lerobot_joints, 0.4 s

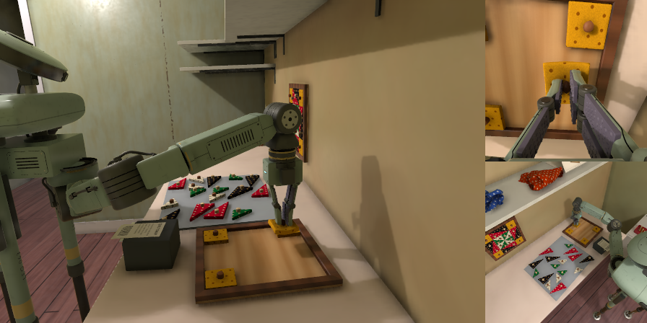R joints 53 108 -79 71 -75 105 -77, 791 -159 90, 0 1 -100, 99 14 0, 10. Torso joints 519. Base. Camera 668 -890 426, 4 97 -25, 100 -5 -4
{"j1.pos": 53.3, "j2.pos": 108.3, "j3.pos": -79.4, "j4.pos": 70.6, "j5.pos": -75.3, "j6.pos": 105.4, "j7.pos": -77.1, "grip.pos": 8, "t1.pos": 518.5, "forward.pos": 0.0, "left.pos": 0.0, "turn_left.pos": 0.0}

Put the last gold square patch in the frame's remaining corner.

{"j1.pos": 50.6, "j2.pos": 107.7, "j3.pos": -82.8, "j4.pos": 53.4, "j5.pos": -79.7, "j6.pos": 106.0, "j7.pos": -90.5, "grip.pos": 7, "t1.pos": 518.5, "forward.pos": -0.2, "left.pos": 0.0, "turn_left.pos": 0.0}
